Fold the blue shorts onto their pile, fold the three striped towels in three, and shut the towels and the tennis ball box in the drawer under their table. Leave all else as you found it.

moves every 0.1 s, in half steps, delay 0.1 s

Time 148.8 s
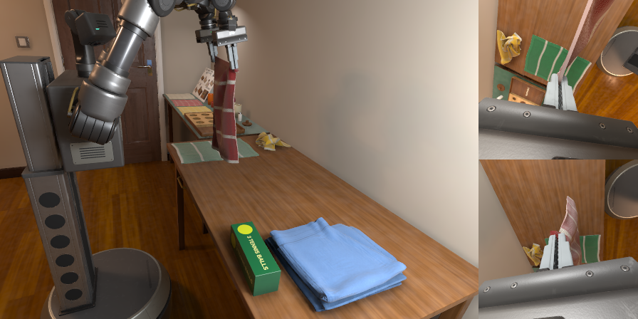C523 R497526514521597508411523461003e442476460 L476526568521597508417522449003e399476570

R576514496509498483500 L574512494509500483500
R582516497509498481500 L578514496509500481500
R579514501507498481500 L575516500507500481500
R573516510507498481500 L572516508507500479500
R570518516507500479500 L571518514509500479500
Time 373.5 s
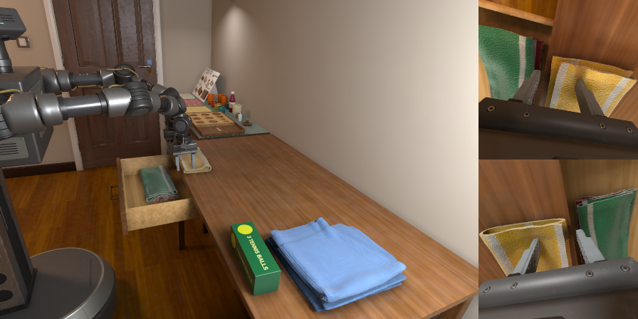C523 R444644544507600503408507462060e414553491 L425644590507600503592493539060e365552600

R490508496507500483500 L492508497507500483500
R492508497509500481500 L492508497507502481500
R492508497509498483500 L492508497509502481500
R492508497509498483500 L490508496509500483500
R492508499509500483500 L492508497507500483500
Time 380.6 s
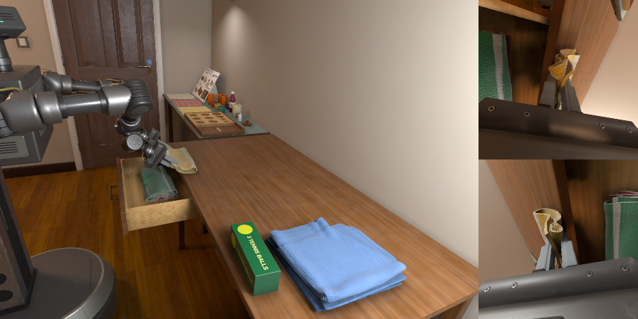C523 R434636541573561531444580477011e414549490 L415637585573561530556421523011e348571621

R483474493491500517497 L487474496493498517500e520438487
R483476491493500517500 L483476493493500517500e516432490
R481478493493500517500 L481476493493500517497e510432491
R479476493493500517500e500454486 L479476493493500517500e506430489
R477478490493500515500e491448494 L475478490493500515500e504434490
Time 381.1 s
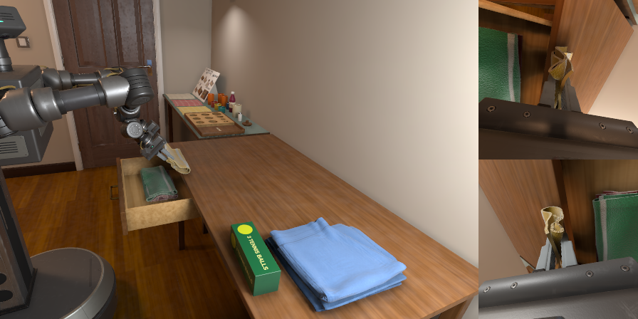C523 R430631539564572527434569472011e416542486 L411630584564572527566431528011e351558619

R474482488492500515500e493458493 L471480489493500515500e502438490
R469486489492500515500e497474491 L469486489493500515500e500444490
R467494489493500515500e499484492 L468494487493500515500e502448488
R468500487494500513500 L468500487494500513500e500456490
R468506487494500511500 L470506487494500511500e502468488
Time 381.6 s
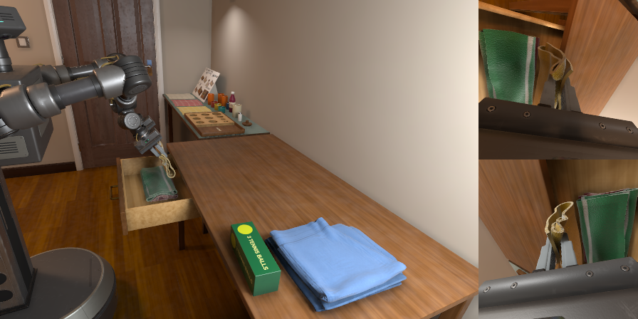C523 R422627536554581523425558468011e414533484 L403627581554581523575442531011e352542617

R475510490496500510500 L475510490496500510500e501482494
R494518497 L492516499e502504498
R513522504500500500500 L512522504e504518501
R523524508501500496500 L523524510500500498500e504522503
R525518510503500494500 L525520510501500494500
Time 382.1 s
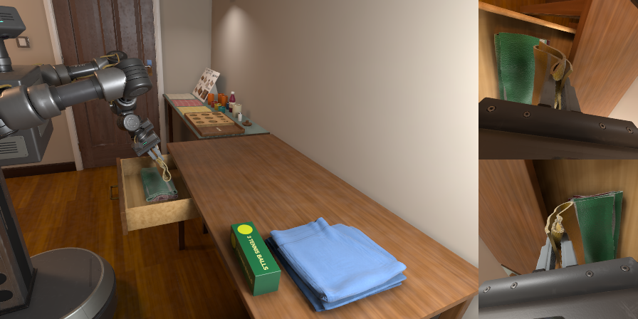C523 R421632535550584521423555467011e415536484 L402632581550584521578446532011e353540615

R519512507 L519514509503500494500
R513508504501500496500 L513508506503500496500
R508504501 L510502502
hold
hold
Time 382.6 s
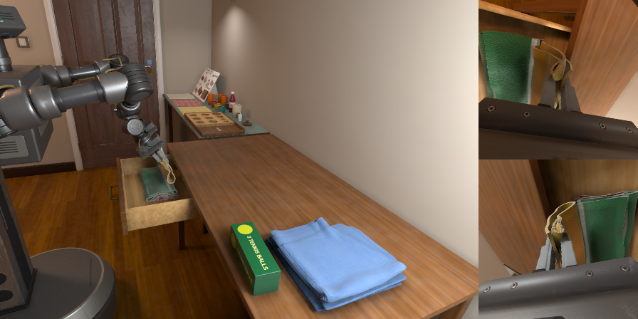C523 R424634537553582522425557468011e416538484 L406634582553582522576443531011e353543615

R500500500
hold
hold
hold
hold
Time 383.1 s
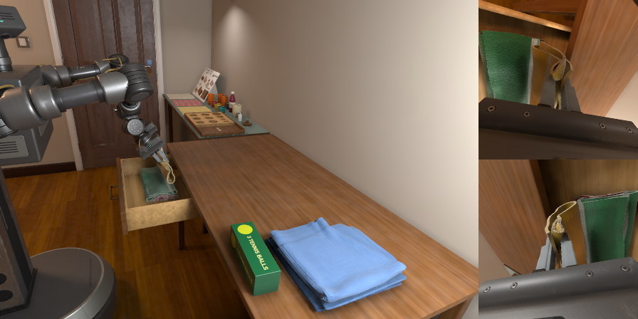C523 R424634537553582522425557468011e416538484 L405634582553582522576443531011e353543615

hold
hold
hold
hold
hold
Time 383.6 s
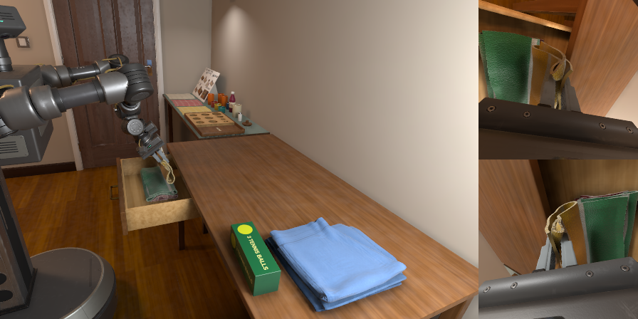C523 R424634537553582522425557468011e416538484 L405634582553582522576443531011e353543615

hold
hold
hold
hold
hold
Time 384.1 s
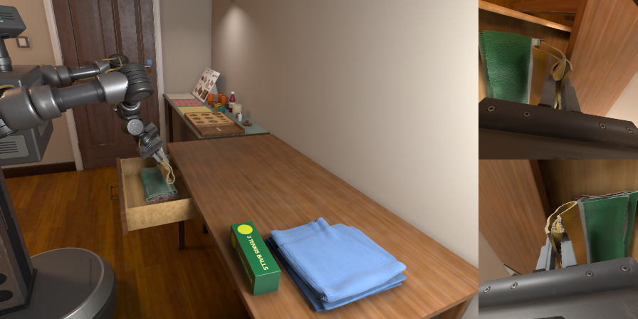C523 R424634537553582522425557468011e416538484 L405634582553582522576443531011e353543615

hold
hold
hold
R502506500 L502506502
R506512503 L506512503
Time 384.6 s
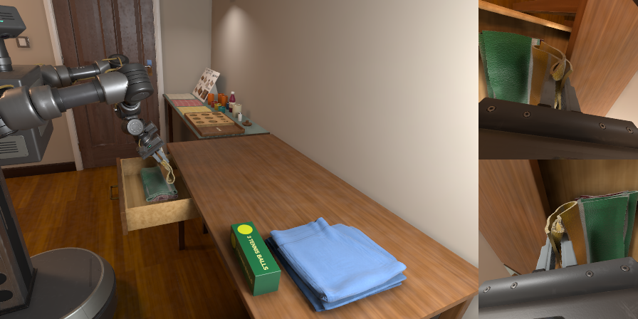C523 R424634537553582522425557468011e416539484 L406634582553582522576443531011e353544616

R506520503 L506520503
R504524501 L504524501
R496526497 L496526497
R488524496 L488526496
R483522493500500502500 L483522493
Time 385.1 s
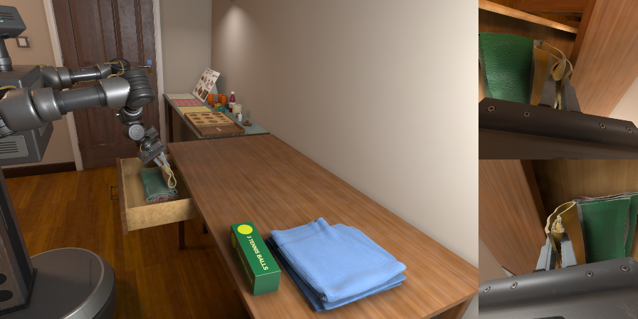C523 R424641537553582522424557468011e416544485 L405641582553582522576443531011e354549616

R479520491 L479518493498500502500
R477516490499500504500 L477516490497500504500
R475514490 L475516490497500504500
R475516490497500504500 L475516490499500504500
R477518490497500504500 L477518492499500506500
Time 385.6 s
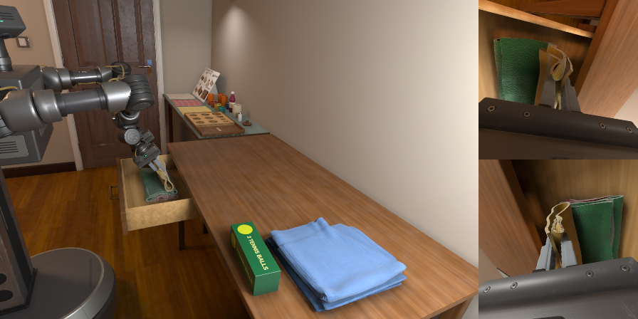C523 R419645535551583522423555468011e416547486 L400645580551583521577445532011e354552616

R479520491497500504500 L479518493
R479520493497500504500e494510509 L479520491497500504500
R479520493499500504500e494510511 L479520491497500504500e505508495
R479520493499500504500 L479520493499500504500
R481522491497500504500 L481522493499500504500
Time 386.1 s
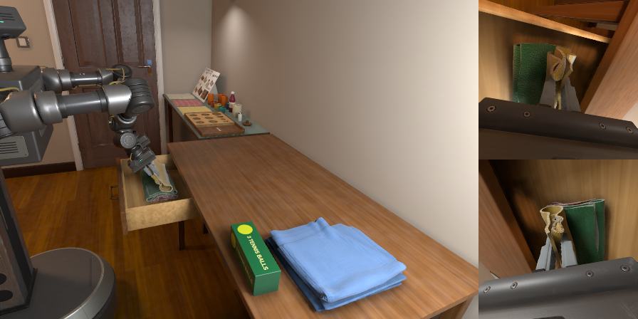C523 R413651533548585520421552467011e415551489 L394651578548585520579448533011e356555614

R485524493497500504500 L485524493
R487524496499500504500 L487524496497500504500
R487524496499500506500 L487524496497500506500
R489520494 L488522496
R493514495498500502500 L492516497
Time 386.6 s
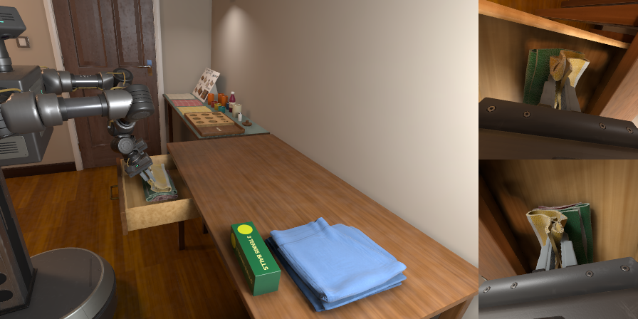C523 R409657531545587519419549466011e415556490 L390657576545587519581451534011e355561614

R496508497 L496508497500500502500
L498502500
hold
R500500500
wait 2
R496500499500500502500 L494500499500500502500
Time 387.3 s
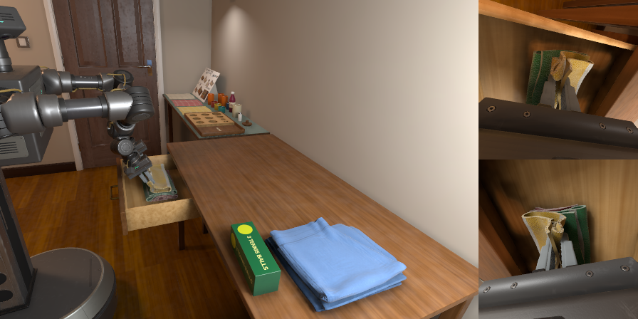C523 R409658531545587519419548466011e414557490 L390658576545588519581452534010e355562614

R490502496499500504500 L490502496499500504500
R489502494497500506500 L491502494497500504500
R491502494 L491502494497500504500
hold
R498502500500500502500 L498500500500500502500
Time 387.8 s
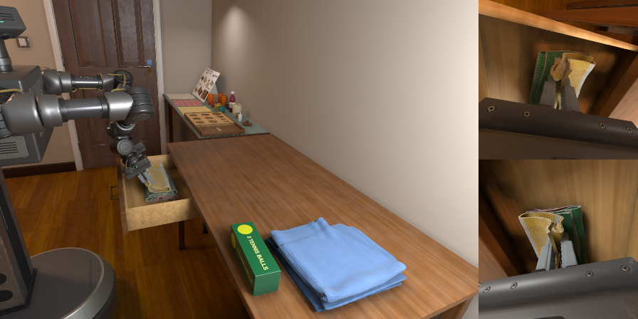C523 R407659530542589518418546465011e414557490 L388659575542589518582454534010e355562614

hold
hold
hold
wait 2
R500498500
R500496500500500500508 L500498500500500500508
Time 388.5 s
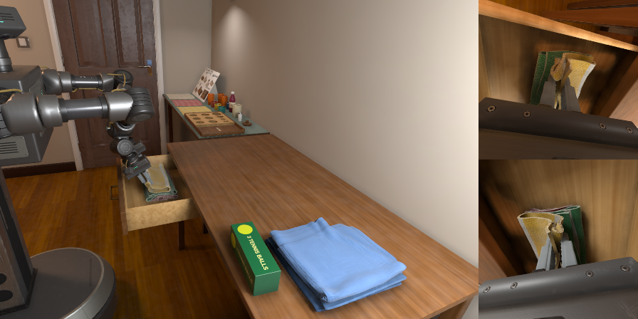C523 R407659530542589518418545465011e415557490 L388659575542589518582455534010e355562614

hold
R498496500500500500512 L498496500500500500515
L498496500
R500496500 L500496500
hold
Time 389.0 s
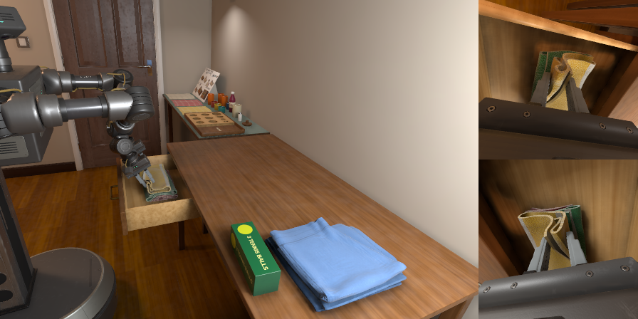C523 R407658530542589518418545466028e415557490 L388658575542589518582454534028e355561614

hold
hold
R492492497500500500504 L492492497500500502504
R485482493500500502511 L485482495500500502512
R481472491 L481470493500500502500
R481464491498500502506 L483464491498500502504
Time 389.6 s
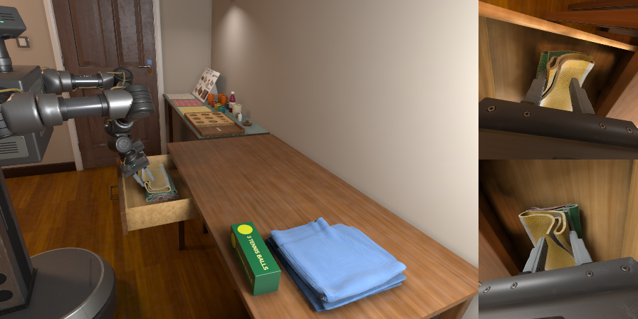C523 R404654529541590518417545465039e414554490 L385654575541590517583456534040e356558614

R488460496497500504500 L489460494497500504500
R496458499497500506504e502454490 L494458497497500506504
R500458500497500508500 L500458500499500508500
R502458500497500508500 L502458500497500508500e491452503
R504464503497500506500 L504464501497500506500
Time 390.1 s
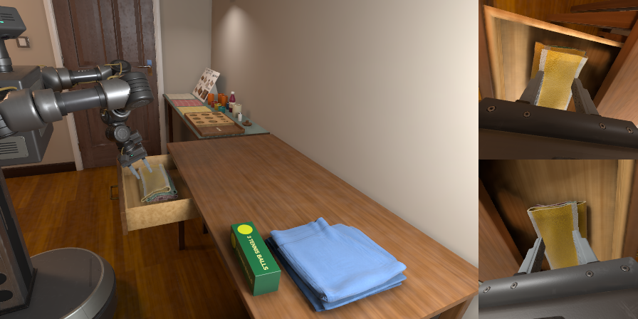C523 R403643529536592515415539464048e415543487 L384643574536592515585461535048e354547615

R504474503497500504500 L504474501499500504500
R502486502 L504486503
R500496500500500502503 L502496500500500502503
hold
hold
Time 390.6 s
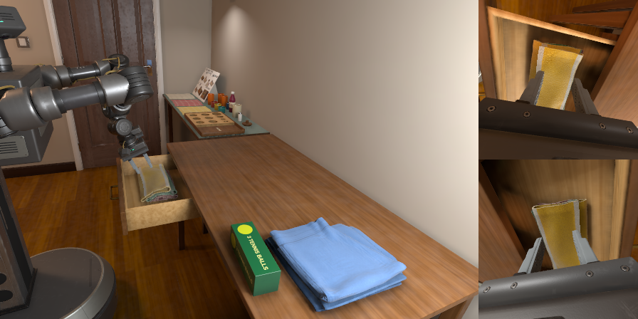C523 R403640529534593514414537464051e415540486 L384640574534593515586463535051e354543615

R500500500
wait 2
B504500500
B517500500
B533500500
B544500500
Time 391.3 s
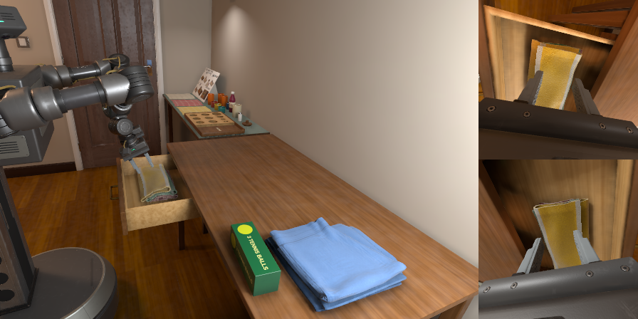C523 R407639531535593515415538464051e422540489 L388639576535593515586462535051e360543618

B546500500
B540500500
B528500500
B511500500
hold
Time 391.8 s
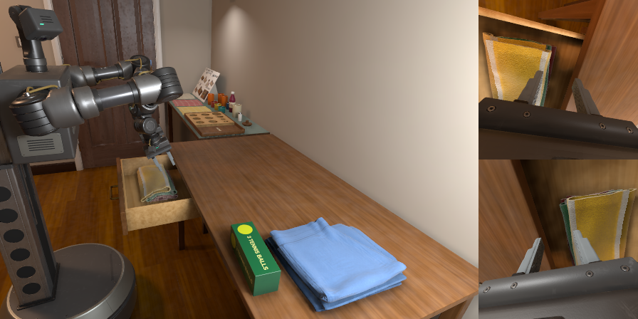C523 R427640540534593514414537464051e438540496 L408640585534593514586463536051e376543625

hold
hold
hold
hold
hold
